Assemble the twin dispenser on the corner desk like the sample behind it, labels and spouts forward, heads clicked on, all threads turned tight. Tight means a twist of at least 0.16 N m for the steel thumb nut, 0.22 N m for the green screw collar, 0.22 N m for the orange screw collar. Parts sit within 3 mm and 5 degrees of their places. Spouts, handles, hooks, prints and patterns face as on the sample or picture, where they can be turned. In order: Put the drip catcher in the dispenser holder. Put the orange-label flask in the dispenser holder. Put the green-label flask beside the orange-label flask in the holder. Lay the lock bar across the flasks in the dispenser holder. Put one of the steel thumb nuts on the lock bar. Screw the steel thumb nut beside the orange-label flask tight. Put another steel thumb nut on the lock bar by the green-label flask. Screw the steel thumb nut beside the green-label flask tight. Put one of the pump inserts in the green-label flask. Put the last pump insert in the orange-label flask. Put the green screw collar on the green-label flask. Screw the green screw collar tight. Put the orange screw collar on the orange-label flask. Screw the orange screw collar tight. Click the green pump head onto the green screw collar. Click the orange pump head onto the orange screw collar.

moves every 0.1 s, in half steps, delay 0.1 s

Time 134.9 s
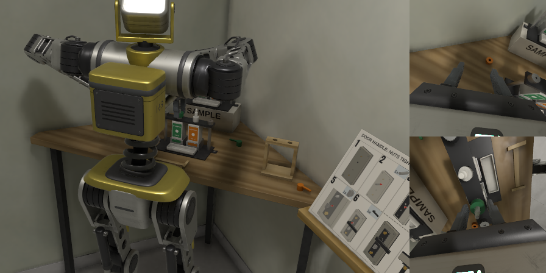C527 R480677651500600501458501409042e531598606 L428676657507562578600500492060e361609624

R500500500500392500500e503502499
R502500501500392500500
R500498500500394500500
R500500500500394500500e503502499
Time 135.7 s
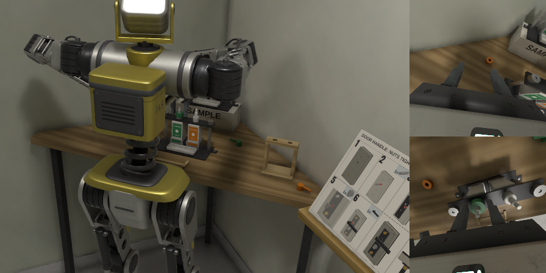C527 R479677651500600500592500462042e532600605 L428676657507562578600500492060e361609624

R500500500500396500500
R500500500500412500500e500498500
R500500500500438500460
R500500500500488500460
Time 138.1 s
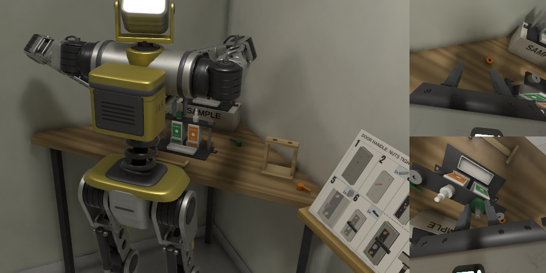C527 R479677651500600500404500472030e530597606 L428676657506562578600500492060e361609624

R500500500500616500500
R500500500500618500500
R500500500500616500500e496490500
R500500500500616500500
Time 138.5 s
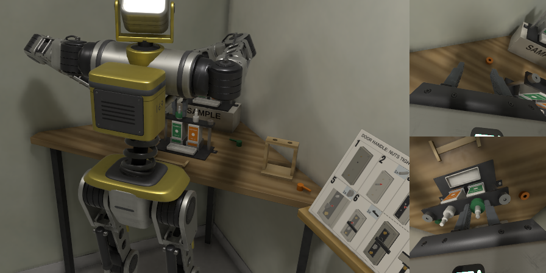C527 R480677651500600500412500547031e529595606 L428676657507562578600500492060e361609624

R501500503502616501500
R500500500502614501500e496486500
R500500500501614503500
R500500500501598503500
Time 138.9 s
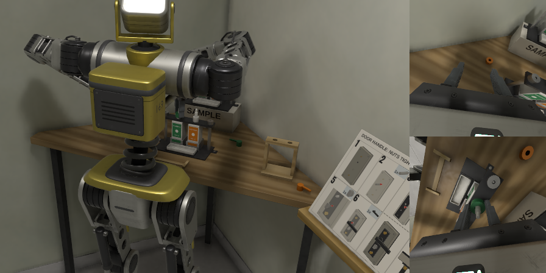C527 R479677651501600501471500596032e528593606 L428676657507562578600500492060e361609624

R502502501500574500500
R502502501500546500500
hold
hold
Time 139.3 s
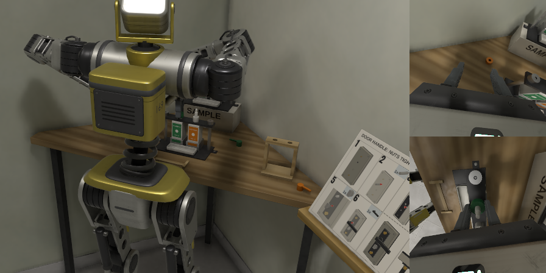C527 R480677651501600500519500598031e528592606 L428676657506562578600500492060e361609624

R500500500500510500515 L502506505496494500500
R500496500 L503510511490486502500
R500478500 L507514517486478501500
R500456500e504470497 L510518519482472500497
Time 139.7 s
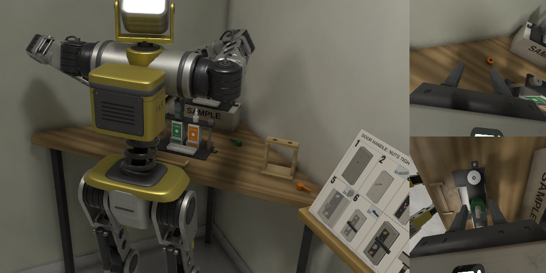C527 R480677651500600500523500597046e528592606 L428677657504564577600500495060e363609625

R508442506503504504500e515460492 L510520519479470498500
R523440512503508506500 L510520519477468497500
R548456521503510508500 L511520522480468496500
R570478530502510510503 L512520520480470494500
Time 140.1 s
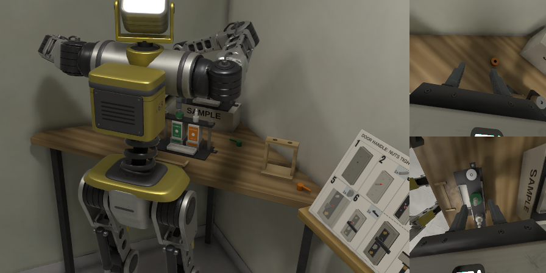C527 R482665652498600502528499596046e532585604 L430682662487575564598500519057e372610631

R585506531502510510500 L512520520479470493500
R592526528503510508500 L513518518480470492500
R593540522503508506500e548524482 L513518518481468490500
R589548515502508505500 L513520518481468490500
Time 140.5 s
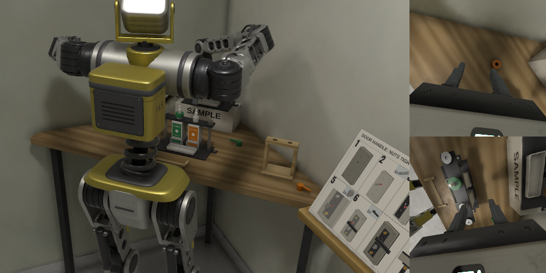C527 R499665658491600504535500594049e544588601 L433686667478585548591500541057e378612634

R586554509502508505500 L515520519481470488500
R585560502503506506500 L517518520483470489500
R582562494503506506500 L517518520484470487500
R578566489502508505500 L517518520485470485500
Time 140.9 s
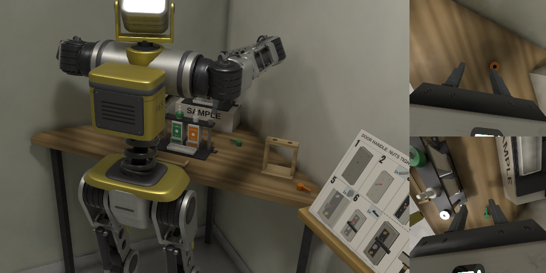C527 R516675661487599505540500592049e553595596 L436690670477592532580500560057e384614635

R573568482503506504500 L516518522485470485500
R567566476504506505500e532534474 L517518520486470484500
R555556477503506504500e524526476 L517516518487468482500
R540542480501504503500e517522482 L518516521487468482500
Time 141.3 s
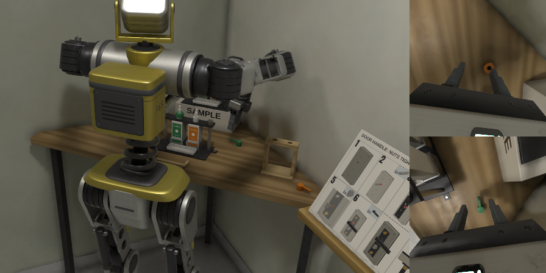C527 R534691657483598509545500589049e561604590 L440694675482597514562500578057e389618636

R519522490 L518518521490470481500
L518518521491472482500
L515512519494476486500
L513510514495482488500
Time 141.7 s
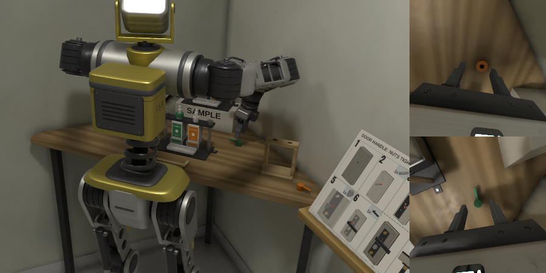C527 R540697654482598510546500589049e563607588 L444698680494600502542500591057e393621636

L507504508497490492500
hold
hold
hold
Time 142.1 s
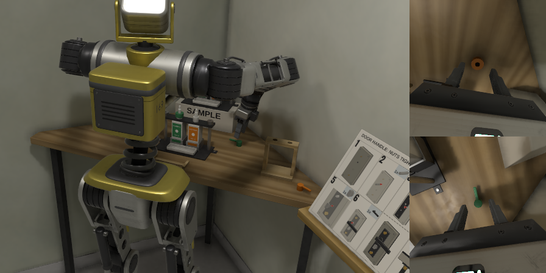C527 R540697654482598509546500589049e563607588 L446699682500600500534500594057e395623636

L500522500
L498540499501500503500
L498544499
L500536500500500500460
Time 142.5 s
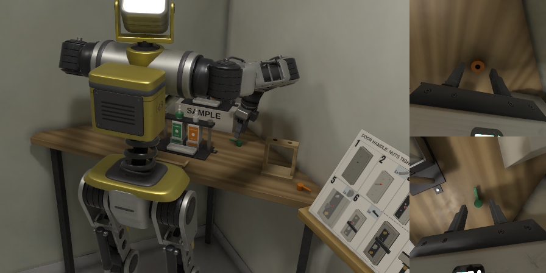C527 R540697654482598509546500589049e563607588 L446703682500600500534500594057e396625635

L500524500500500500460
L499508502500500500460
L500502500500500500490
L500502500500500500490
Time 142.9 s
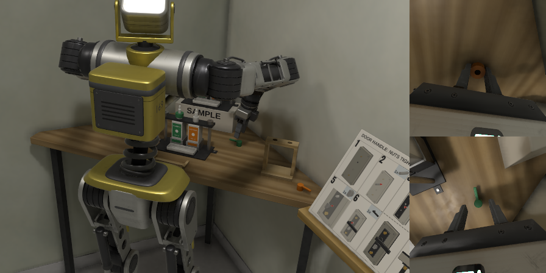C527 R540697654482598510546500589049e563607588 L446708682499600500534500594031e399627634

L500502500502500501490
hold
hold
hold
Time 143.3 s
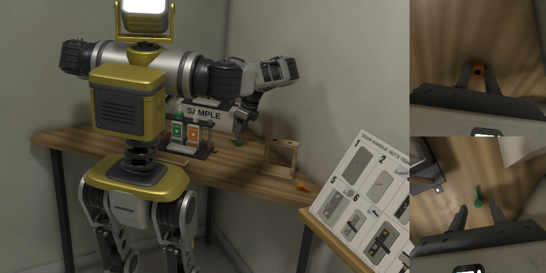C527 R540697654482598510546500589049e563607588 L446708682499600500534500594031e398627634

L500486500
L503470499500498500500
L511458497501488498500e488474510
L523456492500478500500e498478508
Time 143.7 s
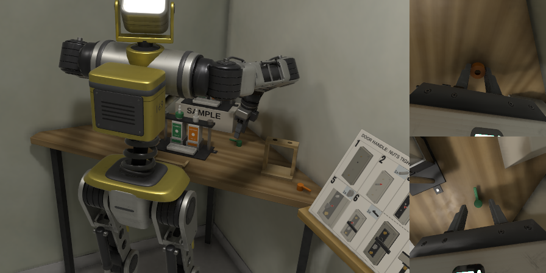C527 R540697654482598509546500589049e563607588 L446704682499600501532500595031e397626635

L545448483500472500500e511482508
L565440475500470500500e526480511
L577436470500472500500e535478511
L577438466500472500500e540482510
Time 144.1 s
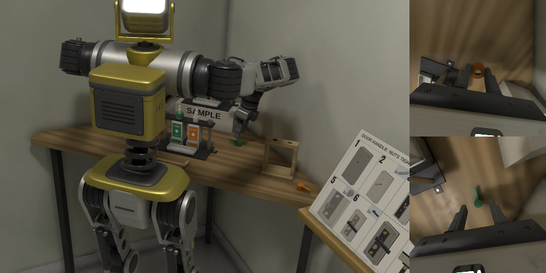C527 R540697654482598509546500589049e563607588 L457692678499600501512499599031e399621637

L577438461500472500500e543480509
L574438458497474501500e544476507
L572436454497476501500
L569436451500474500500
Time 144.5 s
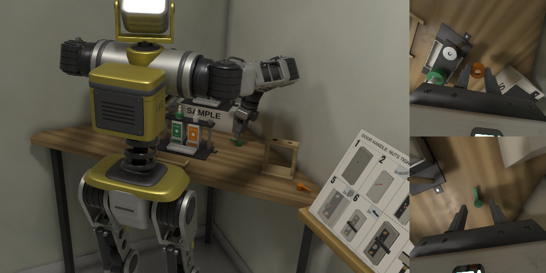C527 R540697654482598509546500589049e563607588 L472680670499600500494500600031e408616639

L565440446500472500500
L562446438500472500500
L559458432500472500500
L553472430500474500500
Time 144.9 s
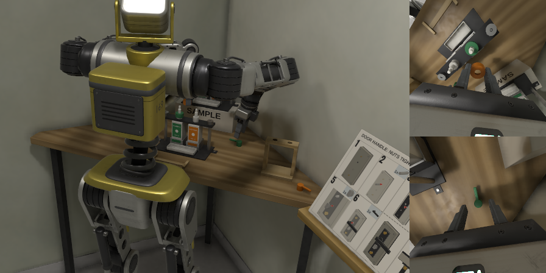C527 R540697654482598509546500589049e563607588 L488666656499600500471499596031e417612639

L538490441500478500500
L525502457500484500500
L512504477
L505502491498498499500
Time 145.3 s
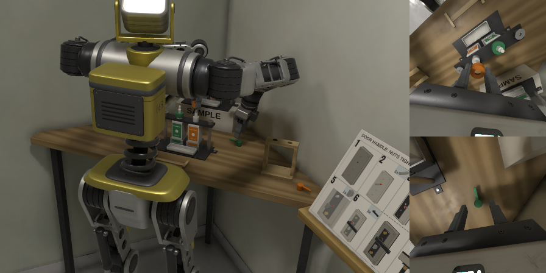C527 R540697654482598509546500589049e563607588 L495664645498600500458499591031e424612638

L500500500
hold
hold
hold
L499516502
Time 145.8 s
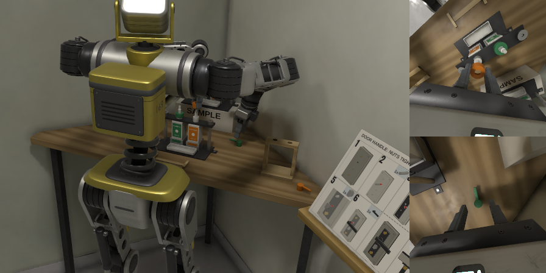C527 R540697654482598509546500589049e563607588 L496664645499600500458500591031e425613638

L499534502501500498500
L498542499e496514498
L498540499
L500530500
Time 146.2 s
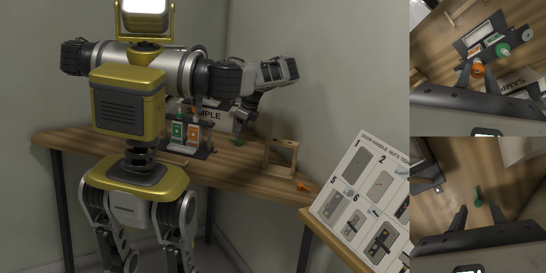C527 R540697654482598509546500589049e563607588 L495670645499600500458500591031e424615637

L500520500
L500516500
L500512500
L500506500
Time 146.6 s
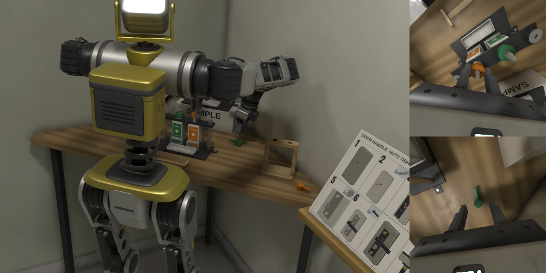C527 R540697654482598509546500589049e563607588 L495675645499600500458500591031e424617637

hold
hold
L500504500
L500506500500504500500
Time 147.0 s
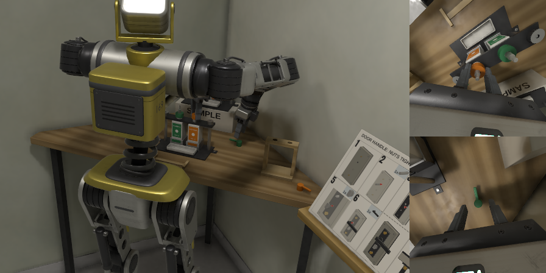C527 R540697654482598509546500589049e563607588 L495676645499600500458500591031e424618637

L500504500500526500500
L500502500500552500500
L500502500500578500500
L500502500500596500500
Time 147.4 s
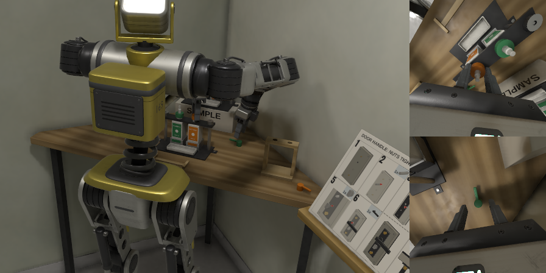C527 R540697654482598509546500589049e563607588 L495676645500600500484500599031e424618637

L500502500500604500500e500484504
L500502500500606500500
L499502502500606500500
L500502500500606500500
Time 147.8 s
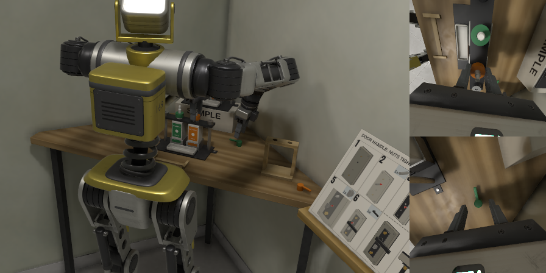C527 R540697654482598509546500589049e563607588 L495677645500600500558500582031e424615637

L500500500500606500500
L500500500500606500500
L500500500499606502500e504488502
L500500500499606502500
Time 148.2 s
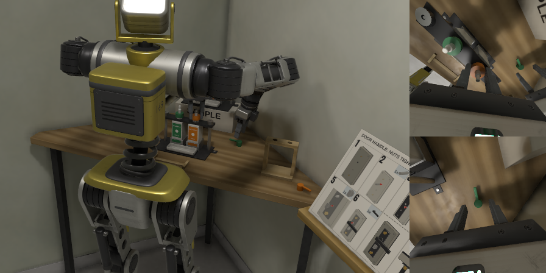C527 R540697654482598509546500589049e563607588 L495677645500600500599500516031e424614638

L500500500500606500500
L500500500498606499500
L500500500499606502500e502490501
L500500500499602502500
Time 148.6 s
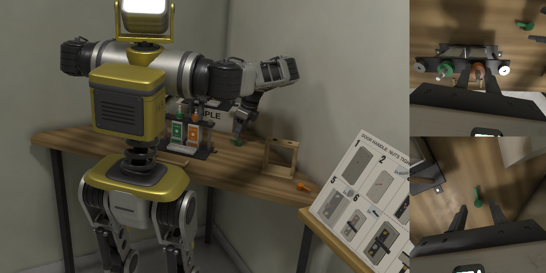C527 R540697654482598509546500589049e563607588 L495677645500600500580500441031e424612638

L500500500499588502500
L499500502499566502500
L498500499500538500500
hold
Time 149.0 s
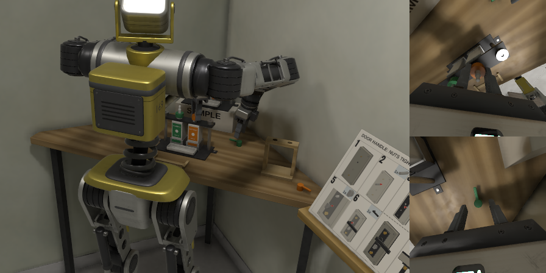C527 R540697654482598509546500589049e563607588 L496677645500600500538500407031e425611638

hold
L499500502
L499500502499494502511
L500500500499474502500e504494500
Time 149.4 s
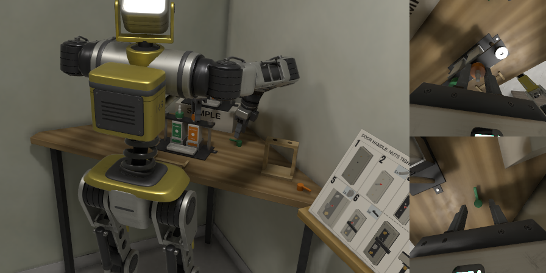C527 R540697654482598509546500589049e563607588 L496677645500600500532500405031e424611638

L500500500500448500500
L500500500502422501500
L500500500502402501500
L501500498500394500500
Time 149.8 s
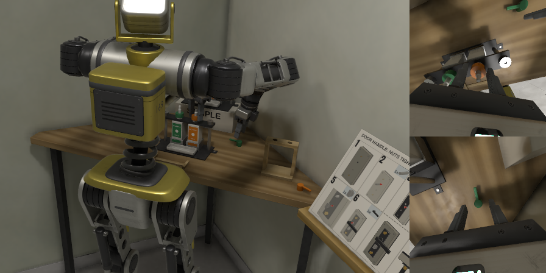C527 R540697654482598509546500589049e563607588 L495677645499600500571501429042e425611638

L500500500501394498500e500504500
L499500502502394501500
L500498500500392500500
L501500498500392500500
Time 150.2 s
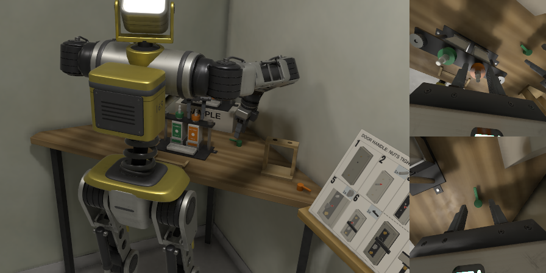C527 R540697654482598510546500589049e563607588 L495677645499600500600501492042e425612638

L500500500500394500500e498506499
L502500501501394498500
L500500500502392501500
L498500499500392500500
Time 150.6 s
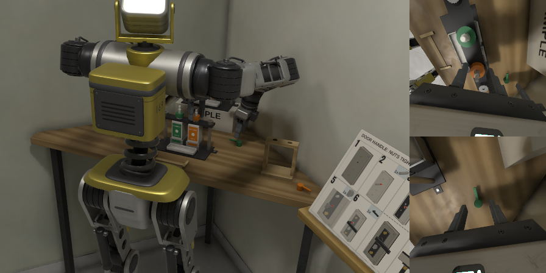C527 R540697654482598509546500589049e563607588 L496677645500600500575500566042e424614638

L500500500500394500500e499508497
L500500500500394500500
L500500500502392501500
L500500500502392501500
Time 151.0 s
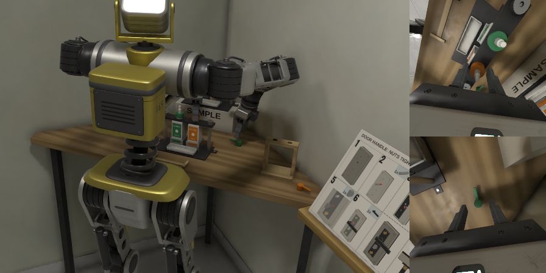C527 R540697654482598509546500589049e563607588 L495677645499600500494500600042e424616637

L500500500500394500500e499508497
L500500500501394498500
L500500500501392498500
L500500500500392500500
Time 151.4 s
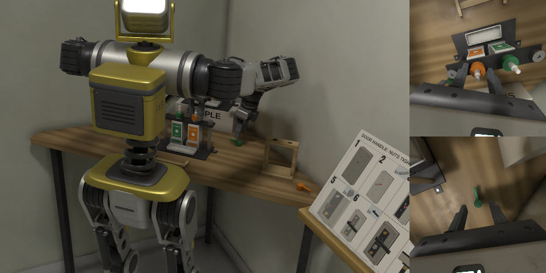C527 R540697654482598509546500589049e563607588 L495677645500600500424499565042e424619636

L500500500500394500500e502510496
L500500500500394500500
L500500500500392500500
L500500500500392500500
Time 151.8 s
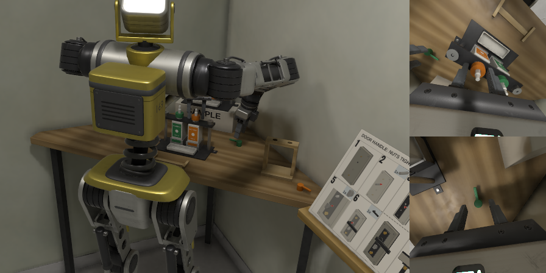C527 R540697654482598509546500589049e563607588 L495676645499600500401499490042e424622635

L500500500502394501500
L500498500503394499500e500512496
L501500498501396498500
L500500500500412500500
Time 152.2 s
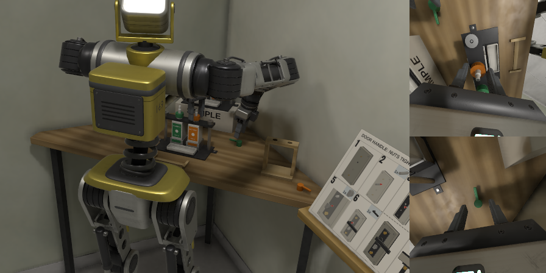C527 R540697654482598509546500589049e563607588 L495676645500600500438500421042e425626633

L500500500500438500484
L500500500500488500500
L500500500500538500500
L500500500500578500500e497482510
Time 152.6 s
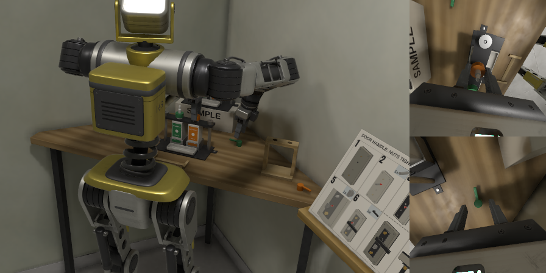C527 R540697654482598509546500589049e563607588 L495676645500600500462500407031e425628632

L500500500500600500500
L500500500499606502500
L500500500499606502500
L500500500499608502500e496478507
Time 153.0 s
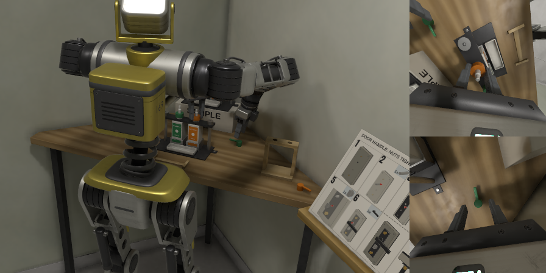C527 R540697654482598509546500589049e563607588 L496676645500600500410500456031e424625634

L498500499499608502500
R500500500 L497500501499608502500
L499500502499608502500
L499500502499606502500
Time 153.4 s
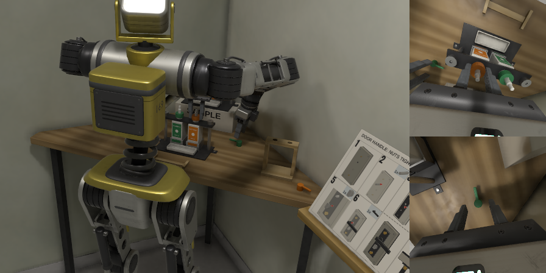C527 R540697654482598509546500589049e563607588 L496677645500600500406500535031e424621635

L498500499499606502500e502482505
L498502499500608500500
L498502499502608501500
L500500500501608503500
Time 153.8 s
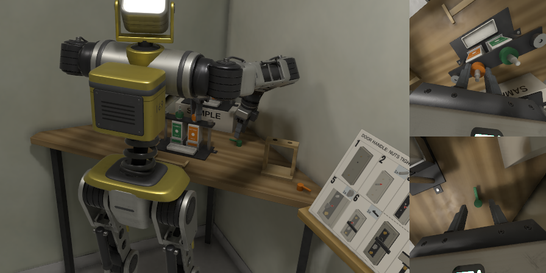C527 R540697654482598510546500589049e563607588 L495677645500600500460500592031e424618636

L499500502501608503500
L499500502499608502500e503484504
L499500502500608500500
L500500500502608501500
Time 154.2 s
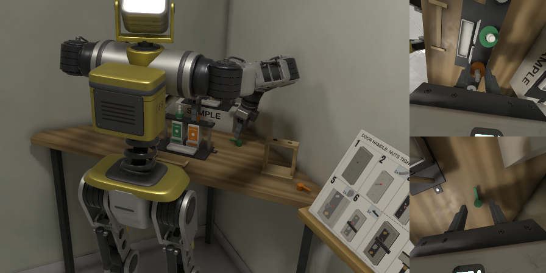C527 R540697654482598509546500589049e563607588 L496677645500600499539501592031e424616637

L500500500502608501500
L500500500500608500500
L499502502500606500500e503486504
L500500500500606500500
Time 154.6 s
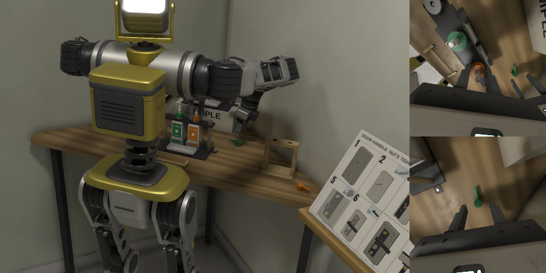C527 R540697654482598509546500589049e563607588 L495677645500600500594500535031e424614637

L500500500502608501500
L500500500502608501500
L500500500500608500500
L499500502500608500500e504490502
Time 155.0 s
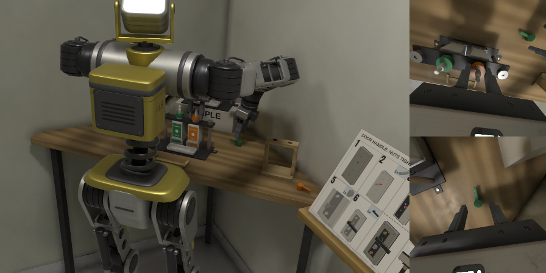C527 R540697654482598509546500589049e563607588 L495677645500600500590500457031e425612638

L499500502500604500500
L500500500500588500500
L500500500500568500500
L500500500500538500500
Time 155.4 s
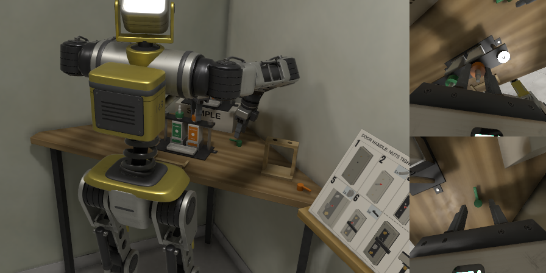C527 R540697654482598509546500589049e563607588 L495677645500600500541500409031e425611638

hold
L500500500500506500500
hold
hold
R500516500 L500500500500504500515
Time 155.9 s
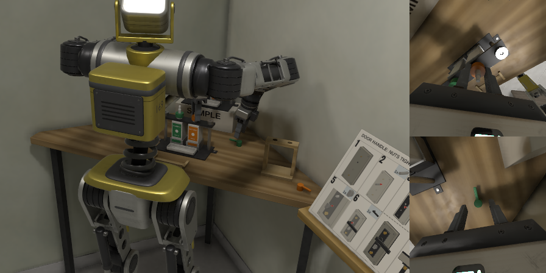C527 R540697654482598509546500589049e563607588 L495677645500600500532500405031e425610638

R500530500502502501500
R501536498
R500534500
R500532500
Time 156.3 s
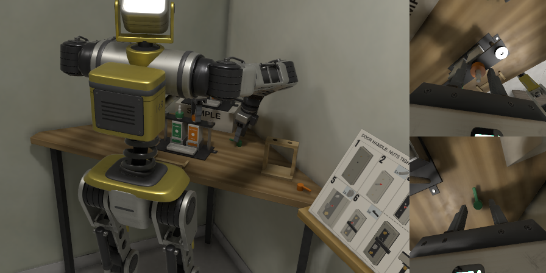C527 R540702654481598510547500588049e562611588 L496677645500600500530500405046e425610638

R500528500500500500460
R500516500500500500460
R500506500500500500460
R500500500500500500478
